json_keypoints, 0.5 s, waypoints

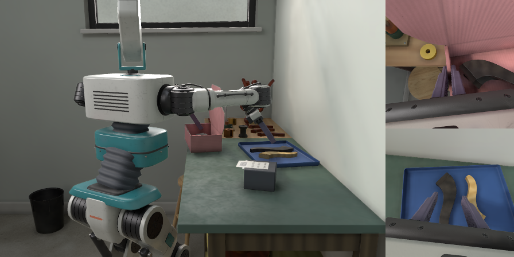R 589 -420 862, 23 -53 -82, -92 -39 0, 65. L 685 24 856, 32 -44 -84, -81 -59 0, 9. Base. Camera -980 -845 1270, 85 47 -22, 48 -88 -1
{"right": {"points": [561.3, -356.6, 959.9, 627.4, -403.4, 861.8, 549.7, -436.7, 861.7]}, "left": {"points": [646.5, 76.6, 956.6, 673.1, 15.0, 856.0, 696.7, 32.4, 855.9]}, "base": [0.0, 0.0, 0.000]}

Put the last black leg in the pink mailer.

{"right": {"points": [565.7, -368.3, 911.5, 632.0, -414.7, 813.3, 554.4, -448.2, 813.1]}, "left": {"points": [646.5, 76.5, 955.8, 673.9, 15.4, 855.3, 695.9, 31.4, 855.2]}}
